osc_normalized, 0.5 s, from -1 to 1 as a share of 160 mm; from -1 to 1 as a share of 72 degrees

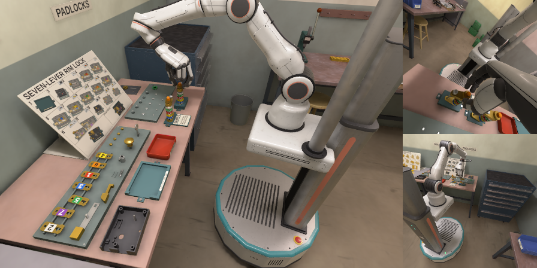R 576 -4 953, -3 -2 -100, -99 -11 3, 28, tips 21 42 176, 34 91 178, 9 91 178, -14 58 92, -30 55 84. Base. Camera 148 850 1443, 26 -72 -65, -93 -36 3

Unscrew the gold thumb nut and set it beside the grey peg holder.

[0.001, -0.013, -0.031, 0.002, -0.002, -0.577, 0.58, 0.000, 0.000, 0.000, 0.000, 0.000, 0.000, 0.000, 0.000, 0.000, 0.000, -0.004, 0.006, 0.000, 0.000, 0.000, 0.000, 0.000, 0.000]
